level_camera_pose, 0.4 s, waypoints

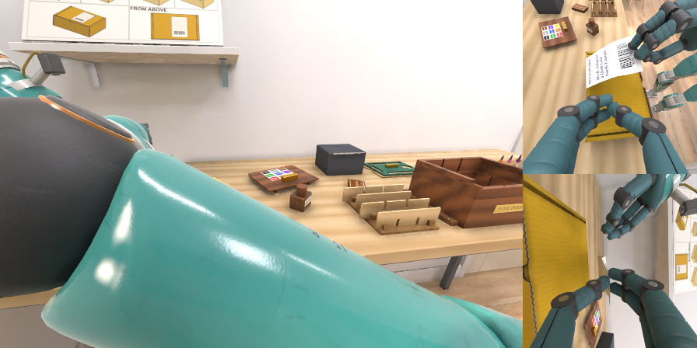R -172 93 287, -37 23 90, -5 -97 23, 0, tips 0 -8 145, 12 6 146, -12 6 147. L -272 103 330, 63 77 3, 4 1 -100, 0, tips 0 4 144, 12 -4 146, -12 -6 146. Base. Head -10 22. Camera 1056, 0 37 93, 100 0 0
R457523322463523590495403523000t500500500i500500500m500500500 L432526333563577503504501400000t500500500i500500500m500500500 B500500500 E500500

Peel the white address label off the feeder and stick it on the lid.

R457528322462525589495403525001t500505498i500496498m500496498 L433526333564577503504501400000t500498499i500502499m500500499
